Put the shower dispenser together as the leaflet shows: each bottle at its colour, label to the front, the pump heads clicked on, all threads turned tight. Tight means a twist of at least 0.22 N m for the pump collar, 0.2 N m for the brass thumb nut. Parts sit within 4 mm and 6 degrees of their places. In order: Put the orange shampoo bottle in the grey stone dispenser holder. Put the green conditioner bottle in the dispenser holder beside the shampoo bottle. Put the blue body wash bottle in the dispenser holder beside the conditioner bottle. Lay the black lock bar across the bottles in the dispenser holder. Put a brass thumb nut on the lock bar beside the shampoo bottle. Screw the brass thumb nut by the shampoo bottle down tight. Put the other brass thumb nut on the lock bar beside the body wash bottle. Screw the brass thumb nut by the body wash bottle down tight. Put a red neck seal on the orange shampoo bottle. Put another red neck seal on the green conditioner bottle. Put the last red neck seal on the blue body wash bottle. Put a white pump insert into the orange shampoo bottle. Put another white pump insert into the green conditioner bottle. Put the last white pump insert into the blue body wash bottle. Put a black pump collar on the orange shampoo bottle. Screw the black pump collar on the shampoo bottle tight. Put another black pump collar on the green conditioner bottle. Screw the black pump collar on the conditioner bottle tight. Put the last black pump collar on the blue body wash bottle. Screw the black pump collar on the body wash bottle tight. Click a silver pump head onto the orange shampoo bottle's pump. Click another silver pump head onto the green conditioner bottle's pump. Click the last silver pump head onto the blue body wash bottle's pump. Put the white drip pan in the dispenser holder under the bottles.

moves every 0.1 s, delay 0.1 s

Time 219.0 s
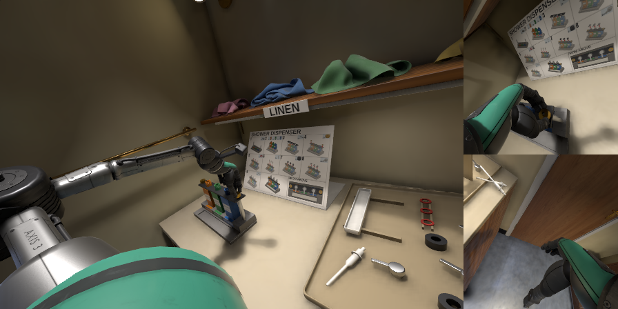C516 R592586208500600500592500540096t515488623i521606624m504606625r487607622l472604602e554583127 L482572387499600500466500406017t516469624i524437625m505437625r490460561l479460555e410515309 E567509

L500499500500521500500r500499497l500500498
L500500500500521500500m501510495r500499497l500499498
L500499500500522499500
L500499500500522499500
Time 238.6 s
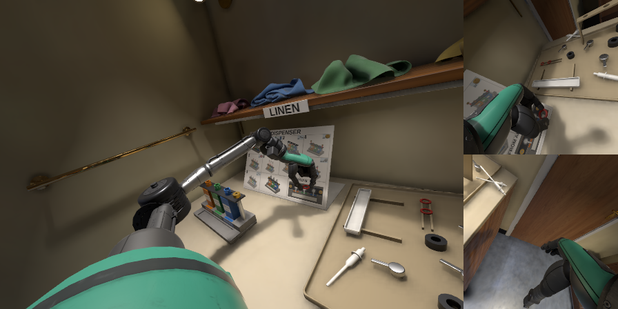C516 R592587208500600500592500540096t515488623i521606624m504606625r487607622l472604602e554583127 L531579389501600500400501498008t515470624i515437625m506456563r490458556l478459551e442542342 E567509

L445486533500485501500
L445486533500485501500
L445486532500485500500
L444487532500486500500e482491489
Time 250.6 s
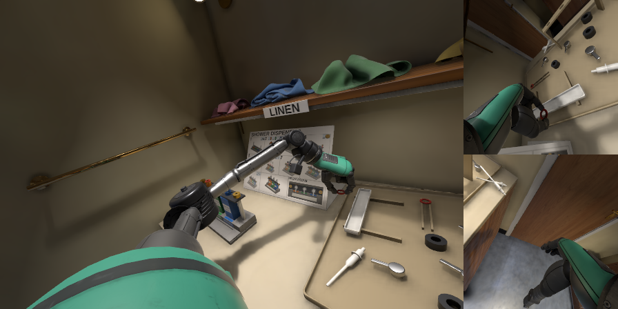C516 R592587208500600500592500540096t515488623i521606624m504606625r487607622l472604602e554583127 L556586376513597522413501550008t515470624i516438626m507456564r490457557l478459552e456551345 E567509

L439485523
L439485523
L439486523
L439486523
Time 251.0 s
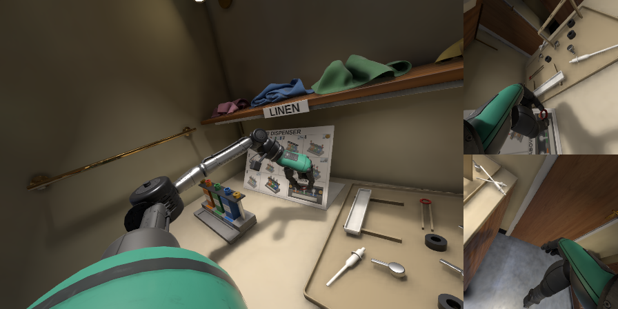C516 R592587208500600500592500540096t515488623i521606624m504606625r487607622l472604602e554583127 L531580385513597523413500549008t515471624i516438625m507456563r490457556l478459551e439540341 E567509

L440485523
L440485523
L439485523
L439486523500499500500
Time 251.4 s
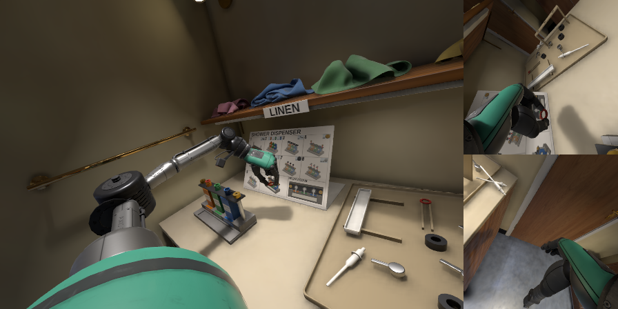C516 R592587208500600500592500540096t515488623i521606624m504606625r487607622l472604602e554583127 L507574394513597522413500549008t515471624i516438625m507456563r490457556l478459551e429532335 E567509

L440485523
L440486523
L439486523
L441488522
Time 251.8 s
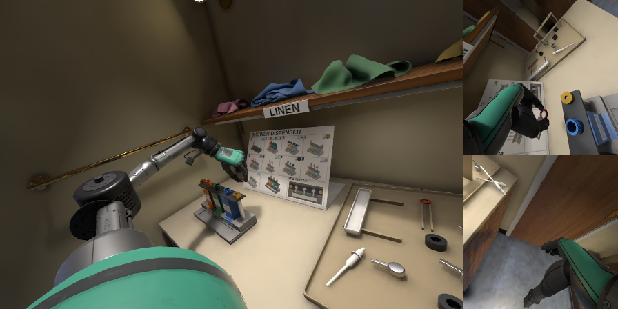C516 R592587208500600500592500540096t515488623i521606624m504606625r487607622l472604602e554583127 L479567405513597523412501548008t515471624i516438625m507456563r490457556l478459551e425530332 E567509

L444491521
L454498518
L468506512
L483509507
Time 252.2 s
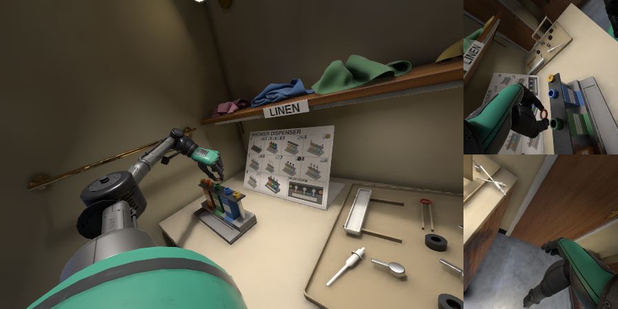C516 R592587208500600500592500540096t515488623i521606624m504606625r487607622l472604602e554583127 L463567411513597522412501548008t515471624i516438625m507456563r490457556l478459551e428532334 E567509

Lt501493498i501507498
Lt501496499i500504499m500500501r500500501
L500500500m500500502r500501502l501501502
Lm500500503
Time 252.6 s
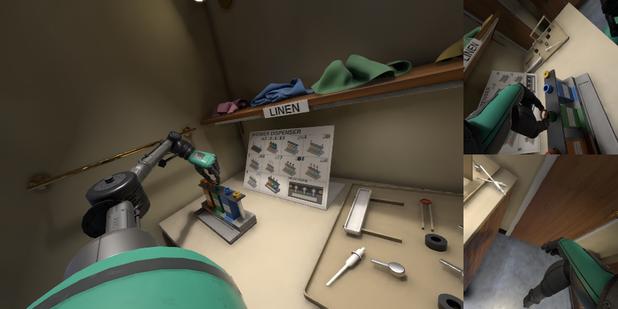C516 R592587208500600500592500540096t515488623i521606624m504606625r487607622l472604602e554583127 L462568411512597522412500548009t515471624i515438625m507456564r490458557l478459552e429532335 E567509

L500501500m500500503r500501502l501501502
L501506501
L502511503
L502509503
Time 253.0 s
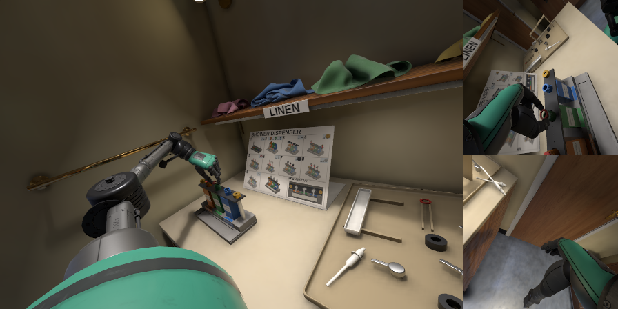C516 R592587208500600500592500540096t515488623i521606624m504606625r487607622l472604602e554583127 L462570412512597522412500548009t515471624i515438625m507456567r490459559l479460554e429533335 E567509

hold
hold
hold
Lt500498500i500502500
Lt500499500i500501500
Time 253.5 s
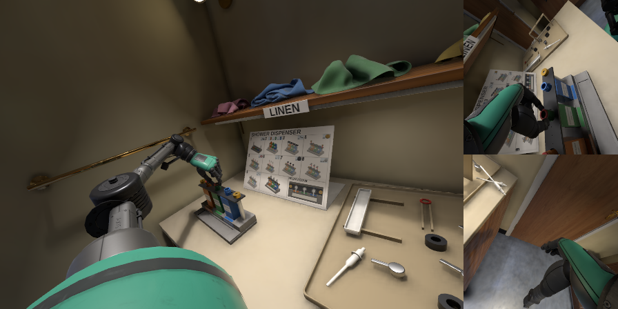C516 R592587208500600500592500540096t515488623i521606624m504606625r487607622l472604602e554583127 L462571412512597522412500548009t515471624i515438626m507456567r490459559l479460554e429533335 E567509

Lt500501500i500499500
Lt500502500i500498500
Lt500503500i500498500
Lt500503500i500497500
Lt500503500i500495500m500500502r500500502l500500502
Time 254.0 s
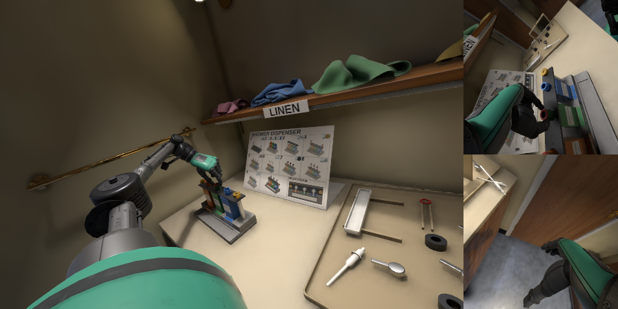C516 R592587208500600500592500540096t515488623i521606624m504606625r487607622l472604602e554583127 L462571412512597522412500548014t515474624i515435626m507456567r490459559l479460554e429533335 E567509

Lr500501504l500500503
Lr500501505
Lm499500502r500501503
Lr500500502l500500502
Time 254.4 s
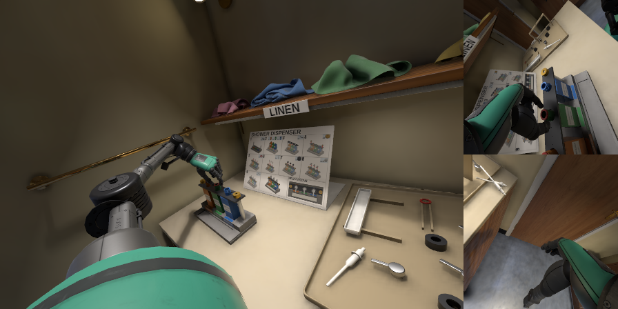C516 R592587208500600500592500540096t515488623i521606624m504606625r487607622l472604602e554583127 L462571412512597522412500548018t515476624i515431626m507456569r490460564l479460557e429533335 E567509

Lm500500502r500500502
Lm500500502
Lm500500502
Lm500500502l500501501
Lm500500502
hold
L499498499t500502500i499498500
L499487496t500503500i499497500l501500500
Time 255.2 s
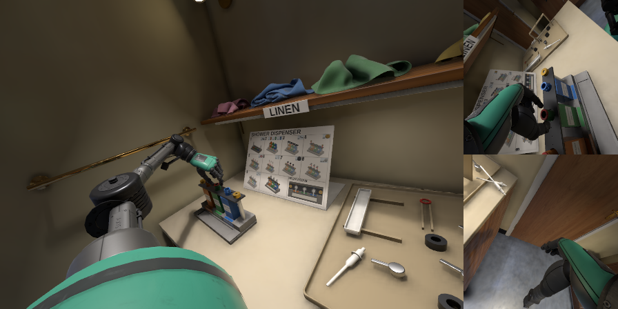C516 R592587208500600500592500540096t515488623i521606624m504606625r487607622l472604602e554583127 L462571412512597522412500548018t515476624i515430626m506456574r490460566l478461559e429533335 E567509

L500475492i500497500
L509471484
L521475476500499500500
L535487469
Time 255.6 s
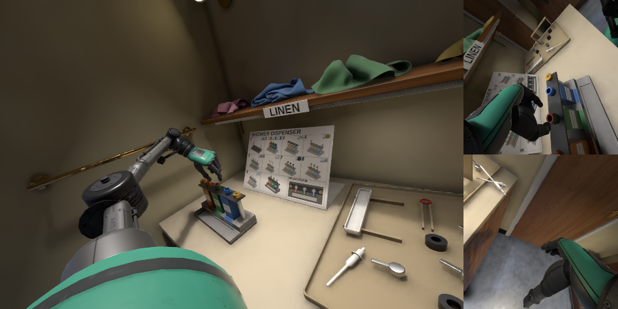C516 R592587208500600500592500540096t515488623i521606624m504606625r487607622l472604602e554583127 L466561406512597523412500547022t515479624i515427626m506456574r490460566l479461559e425529331 E567509

L546500465
L553510464499499499500
L554515466
L554518468500498499500
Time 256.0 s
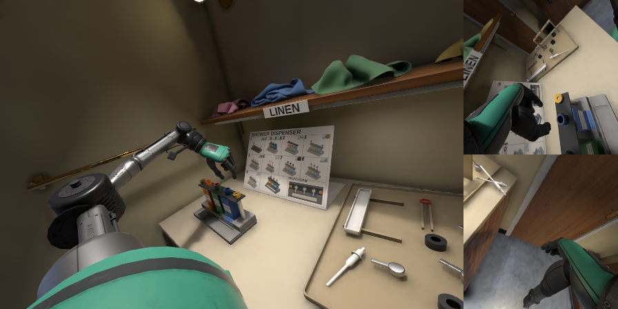C516 R592587208500600500592500540096t515488623i521606624m504606625r487607622l472604602e554583127 L486564393511597523411500546022t515479624i515427626m506456574r490460566l479461559e419527326 E567509

L555519469
L556518471500498499500
L558518473
L559518476499498499500
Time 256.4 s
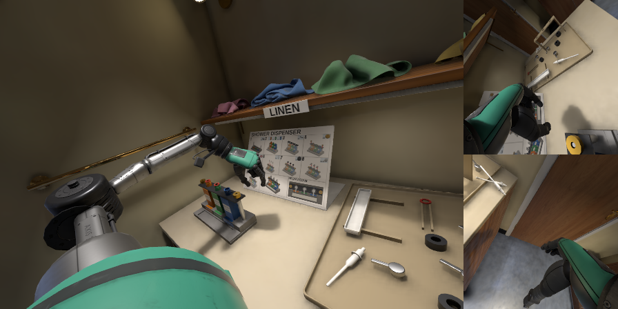C516 R592587208500600500592500540096t515488623i521606624m504606625r487607622l472604602e554583127 L505570382511597523410500544022t515479624i515427626m506456574r490460566l479461559e421528328 E567509

L560517479
L561516483500498499500
L563515486
L564515489501498499500
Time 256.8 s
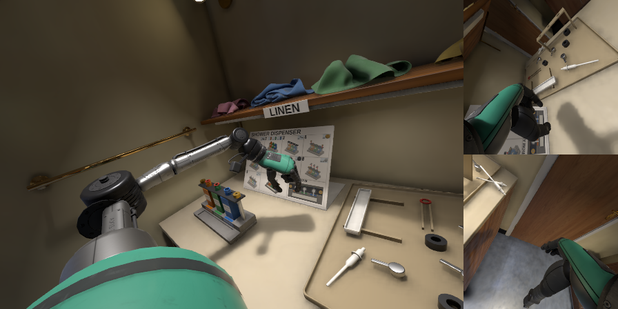C516 R592587208500600500592500540096t515488623i521606624m504606625r487607622l472604602e554583127 L533578374511597523409500542022t515479624i515427626m506456574r490460566l479461559e433535338 E567509

L564514491
L564514493500498499500
L565513494500498499500
L565513495
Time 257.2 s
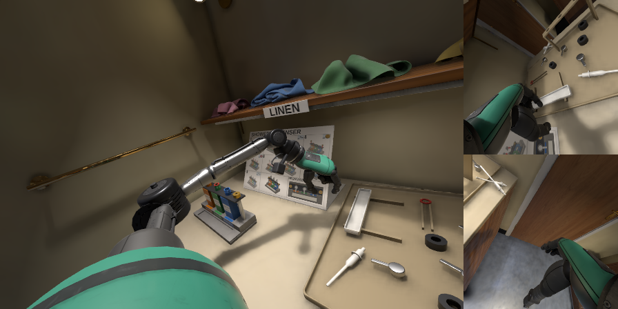C516 R592587208500600500592500540096t515488623i521606624m504606625r487607622l472604602e554583127 L558584370510597523408500540022t515479624i515427626m506456574r490460566l479461559e455551345 E567509

L565513495501498500500
L565514495501498500500
L566514495
L566514495501499499500
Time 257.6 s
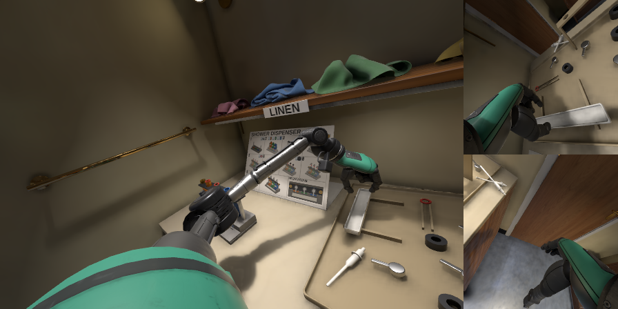C516 R592587208500600500592500540096t515488623i521606624m504606625r487607622l472604602e554583127 L584589368509597523408500538022t515479624i515427626m506456574r490460566l479461559e482561343 E567509

L565514495
L561515496501499499500
L556514496
L545512497
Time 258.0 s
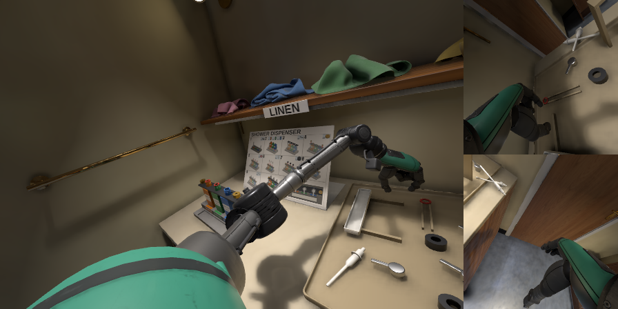C516 R592587208500600500592500540096t515488623i521606624m504606625r487607622l472604602e554583127 L606594367510597523407500537022t515479624i515427626m506456574r490460566l479461559e508558332 E567509

L532509497
L516506498
L506503499
hold
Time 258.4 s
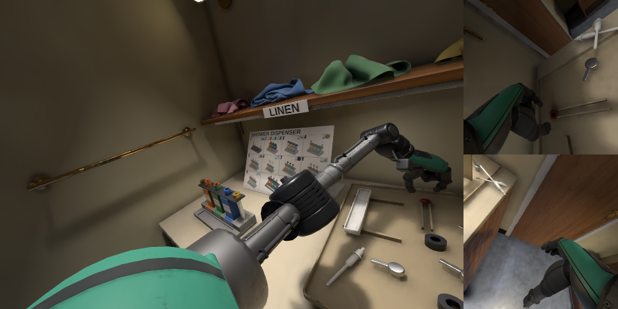C516 R592587208500600500592500540096t515488623i521606624m504606625r487607622l472604602e554583127 L617597366510597524407501537022t515479624i515427626m506456574r490460566l479461559e520552323 E567509

hold
hold
L500509499
L501517499500500501500
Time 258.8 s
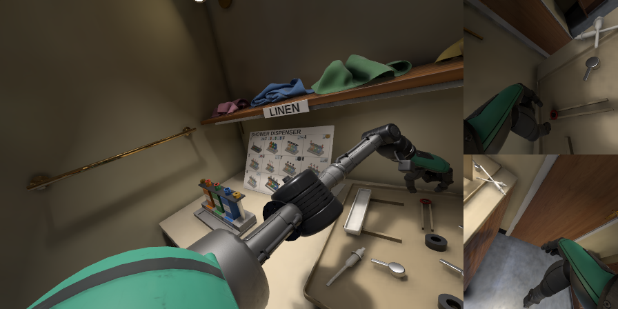C516 R592587208500600500592500540096t515488623i521606624m504606625r487607622l472604602e554583127 L617597366510596524407501537022t515479624i515427626m506456574r490460566l479461559e520553323 E567509

L501521499
L501517499
L500511500
hold
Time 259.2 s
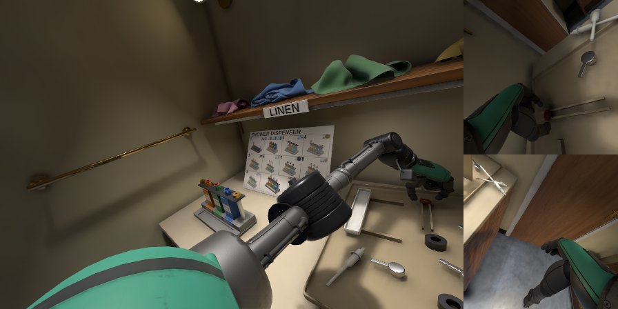C516 R592587208500600500592500540096t515488623i521606624m504606625r487607622l472604602e554583127 L617605366509597524407500537022t515479624i515427626m506456574r490460566l479461559e522553320 E567509

hold
hold
L500501499
L500503499
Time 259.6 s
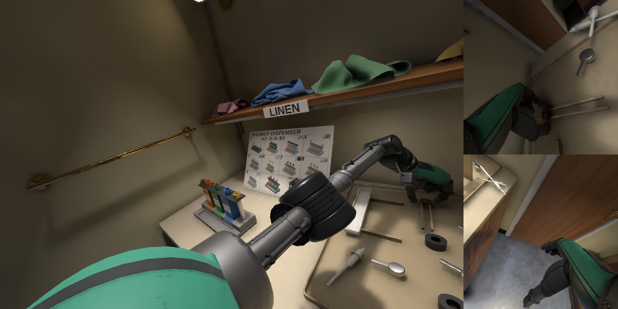C516 R592587208500600500592500540096t515488623i521606624m504606625r487607622l472604602e554583127 L617606366509597524407500537022t515479624i515427626m506456574r490460566l479461559e523553319 E567509

L500505500
L499506500500500499500
L500500500500500500500
Lt501499500
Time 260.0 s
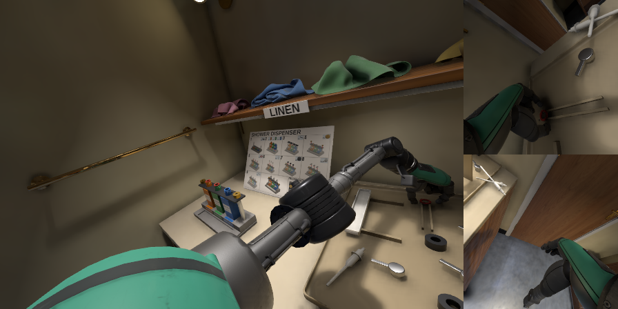C516 R592587208500600500592500540096t515488623i521606624m504606625r487607622l472604602e554583127 L617606366510596524407500537023t514479624i515427626m506456574r490460566l479461559e523554320 E567509

hold
hold
hold
hold
L499499501t501498500i500504499
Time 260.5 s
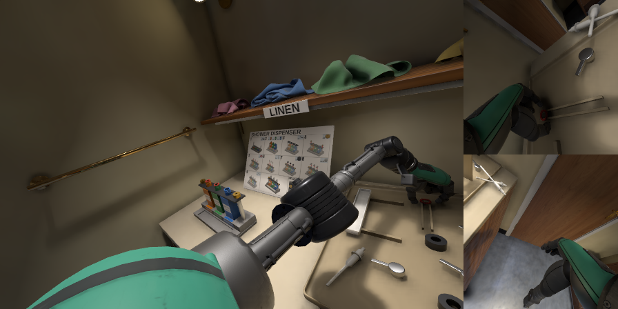C516 R592587208500600500592500540096t515488623i521606624m504606625r487607622l472604602e554583127 L617606366509597524407500537022t515479624i515427626m506456574r490460566l479461559e523553319 E567509

L498499501500501499500t501492500i500507499
Lt500489500i500506500
Lt500496500
Lt500496500i500504500
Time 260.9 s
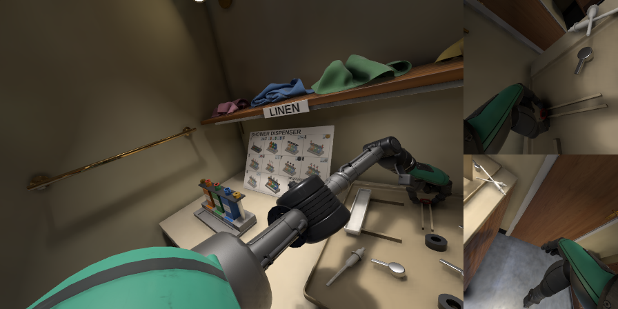C516 R592587208500600500592500540096t515488623i521606624m504606625r487607622l472604602e554583127 L617606366510596524407500538011t515471624i515433626m506456574r490460566l479461559e521555321 E567509

Lt500497500i500505500
Lt500496499i500504499m500501500r500500499
Lt501493498i501506498m500500497r500500497l500500498
Lt501495498i501505498m500500497
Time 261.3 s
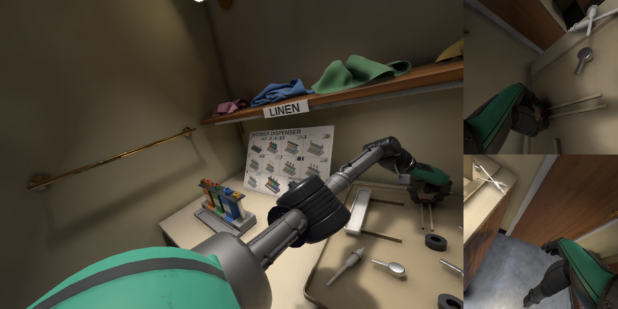C516 R592587208500600500592500540096t515488623i521606624m504606625r487607622l472604602e554583127 L617606366510597524407500538008t515470624i515436625m506456573r490460565l479461559e521555321 E567509

Lt501493499i501506499m500500497r500500497l500500497
Li500506499m500500497r500500497
Lm500500497r500500497l501499498
Lm500500497r500500497l501499498
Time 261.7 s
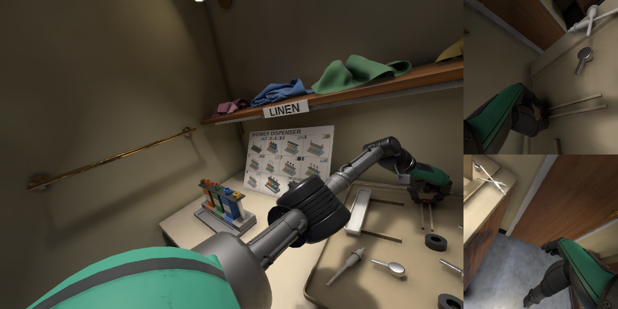C516 R592587208500600500592500540096t515488623i521606624m504606625r487607622l472604602e554583127 L617606366510597524407500538008t515470625i515437625m506456569r490460561l479461556e521554321 E567509

hold
Lm500500497r500499498l500499498
hold
L500498500
L499496500r499499499
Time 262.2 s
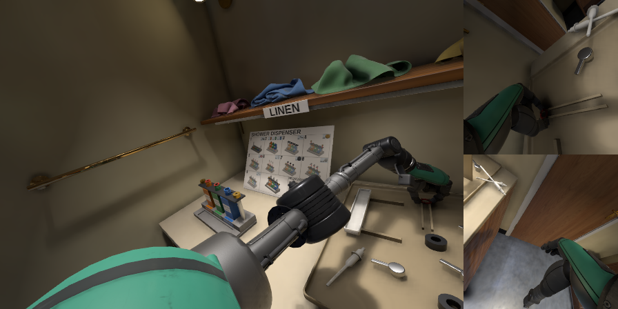C516 R592587208500600500592500540096t515488623i521606624m504606625r487607622l472604602e554583127 L617606366510597524407500538008t515470625i515437625m507456565r491459559l479459553e521554321 E567509

L497488501
L493482501
L480480504500501500500t500495499i501504499m500500501r500499500
L467484506m500500502r500500501l500501501
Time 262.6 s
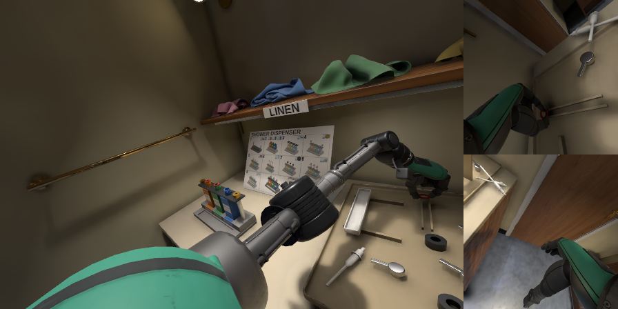C516 R592587208500600500592500540096t515488623i521606624m504606625r487607622l472604602e554583127 L612599367510596525408500539008t515470625i515436625m507456566r490458558l479459553e515557327 E567509

L453487509500502500500
L442489510499504500500t500494498i500505498r500500501
L434490512499505500500i500507498
L433488513499505501500t501493498i501507498m500500499r500499499l501499499e436500522
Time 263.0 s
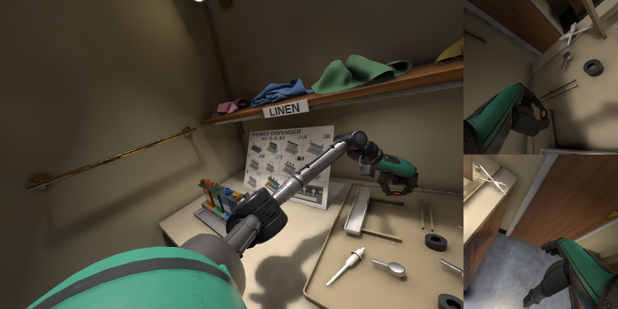C516 R592587208500600500592500540096t515488623i521606624m504606625r487607622l472604602e554583127 L589595371512596524410501543008t515469624i515436625m507456567r490458559l478460554e491564339 E567509

L433486514500505501500t500492498i501508498m500500498r500499498
L434484514499506501500t501491498m500500497l500499498
L434484514499507500500i501508498r500499498
L434483514499507500500m500499498
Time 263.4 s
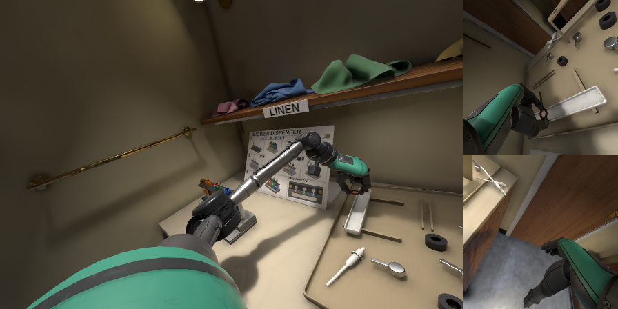C516 R592587208500600500592500540096t515488623i521606624m504606625r487607622l472604602e554583127 L566589376514596523413500549007t515469624i515436625m507456564r490457557l478459552e467560345 E567509

L434483514499506501500l500500499
L435482514499506501500
L436481514499506501500
L435481515499507500500e457448486
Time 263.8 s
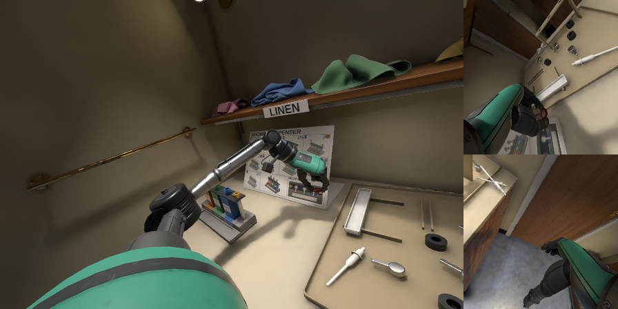C516 R592587208500600500592500540096t515488623i521606624m504606625r487607622l472604602e554583127 L540582381515596522417500556008t515469624i515436625m507455563r490457557l478459551e445545343 E567509

L435481515499507500500e465451483
L435480516500506500500e470462481
L436480515500505500500
L435481516499505500500
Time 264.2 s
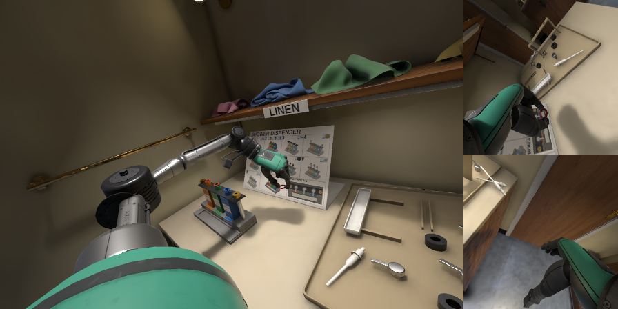C516 R592587208500600500592500540096t515488623i521606624m504606625r487607622l472604602e554583127 L514574387517596521422500563008t515469624i515436625m507455563r490457557l478459551e432529336 E567509

L435481516499505500500
L435481516500505500500
L436482516500504500500e487500491
L439486515e491503495
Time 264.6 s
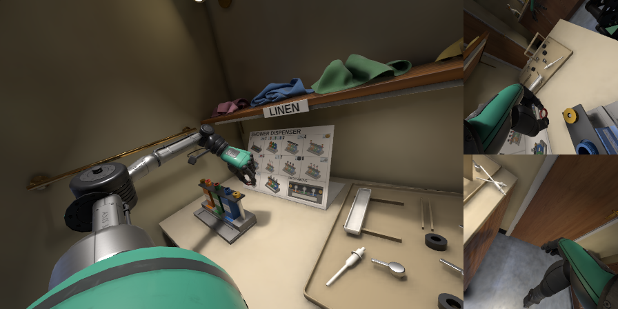C516 R592587208500600500592500540096t515488623i521606624m504606625r487607622l472604602e554583127 L488567393518596519427500568008t515469624i515436625m507455563r490457557l478459551e425525331 E567509

L450494513500502501500
L466504509500501501500
L481507505
Lt500493498i501508498
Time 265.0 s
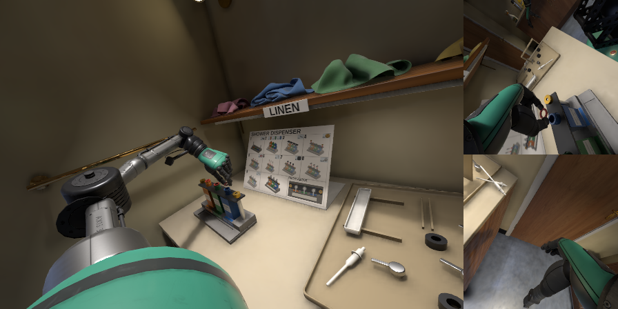C516 R592586208500600500592500540096t515488623i521606624m504606625r487607622l472604602e554583127 L473567396519596519428501569008t515469624i515436625m507455563r490457557l478459551e423526329 E567509

Lt500496499i501505499m500500501l501500501
Lm500501502r500501502l501500502
Lt500496499m500501503l501501502
L500501501m500501503r500501503l500501502
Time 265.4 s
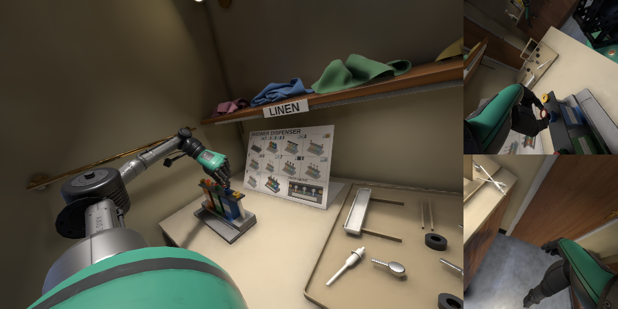C516 R592586208500600500592500540096t515488623i521606624m504606625r487607622l472604602e554583127 L473567396518597519428500569008t515469624i515436625m507456565r490458558l479459553e423526329 E567509

L499506503
L498512505
L499510505
hold
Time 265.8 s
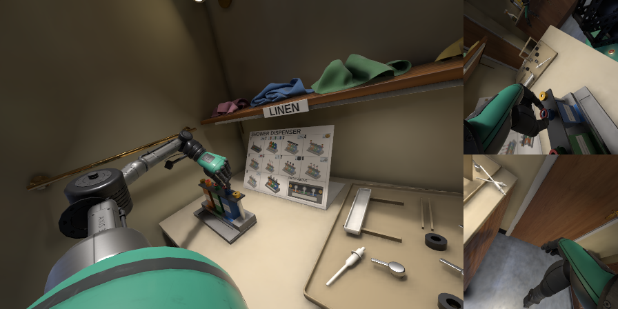C516 R592586208500600500592500540096t515488623i521606624m504606625r487607622l472604602e554583127 L472570398518597519428501569008t514469624i515436625m507456567r490458560l478460554e424527330 E567509

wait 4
Lt500498499i500503499
Lt500501500i500501500
Li500499500
Lt500501500i500498500
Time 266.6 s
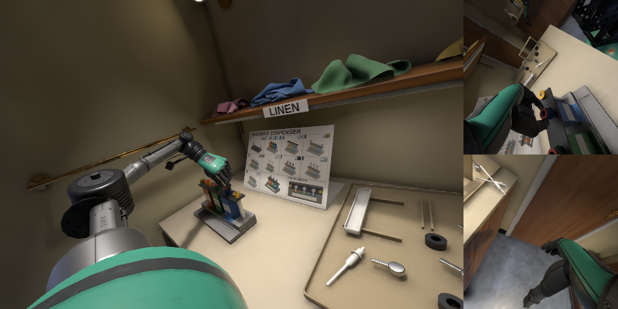C516 R592586208500600500592500540096t515488623i521606624m504606625r487607622l472604602e554583127 L472570398518597519428500569009t514470624i515435625m507456567r490458560l478460554e424527331 E567509

Lt500502500i500497500
Lt500503500i500497500
Lt500505500i500495500m500500502r500500502l500500502
Lt501504500i500497500m500500505r500502503l500501504
